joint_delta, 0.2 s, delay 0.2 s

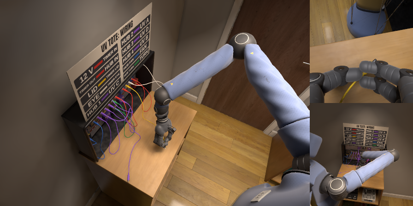R joints 100 30 -124 108 -60 21 72, 612 -123 42, -35 9 -93, -4 99 11, 0, tips 0 -10 158, 15 6 159, -15 7 159. Torso joints 775. Base. Camera 311 341 1132, 41 -45 -79, -68 -73 7

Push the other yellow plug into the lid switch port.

R506501503501494508501500t500501499i500500500m500498499 B500500500
